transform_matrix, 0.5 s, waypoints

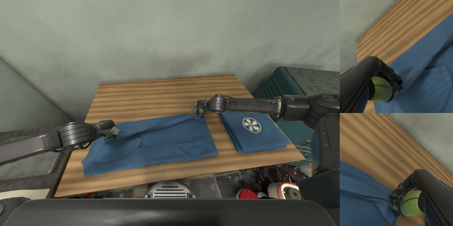R 533 -180 39, 1 0 -100, 99 12 1, 0, tips 14 39 125, 22 50 126, 5 50 126, -13 47 122, -28 49 109. L 348 272 92, -6 -1 -100, -99 -11 6, 0, tips 14 -43 124, 21 -53 126, 2 -49 126, -13 -47 122, -28 -49 110. Base. Head 0 52. Camera 98 1 595, 62 0 -79, 0 -100 0
right matrix: -0.122 0.992 0.007 0.533 0.992 0.122 -0.005 -0.180 -0.006 0.007 -1.000 0.039; gripper: 0.000; thumb: 0.014 0.039 0.125; index: 0.022 0.050 0.126; middle: 0.005 0.050 0.126; ring: -0.013 0.047 0.122; little: -0.028 0.049 0.109
left matrix: 0.108 -0.992 -0.058 0.348 -0.994 -0.108 -0.010 0.272 0.003 0.059 -0.998 0.092; gripper: 0.000; thumb: 0.014 -0.043 0.124; index: 0.021 -0.053 0.126; middle: 0.002 -0.049 0.126; ring: -0.013 -0.047 0.122; little: -0.028 -0.049 0.110
base: 0.000 0.000 0.000
head: 0.001 0.902

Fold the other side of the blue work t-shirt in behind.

right matrix: -0.120 0.993 0.001 0.528 0.993 0.120 -0.001 -0.181 -0.002 0.001 -1.000 0.031; thumb: 0.022 0.084 0.097; index: 0.018 0.023 0.111; middle: 0.005 0.036 0.117; ring: -0.013 0.048 0.122
left matrix: 0.109 -0.990 -0.090 0.327 -0.994 -0.109 -0.011 0.269 0.001 0.090 -0.996 0.059; thumb: 0.021 -0.085 0.097; index: 0.019 -0.027 0.112; middle: 0.006 -0.037 0.118; ring: -0.013 -0.048 0.121; little: -0.028 -0.050 0.109
base: -0.001 0.000 0.000
